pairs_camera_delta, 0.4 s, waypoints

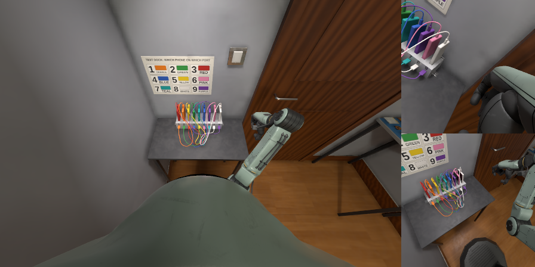R 289 -13 726, 0 58 81, 1 -81 58, 31, tips 21 21 130, 21 91 132, 8 52 89, -13 48 80. Base. Camera 1574, 0 -58 -82

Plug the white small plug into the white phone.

done
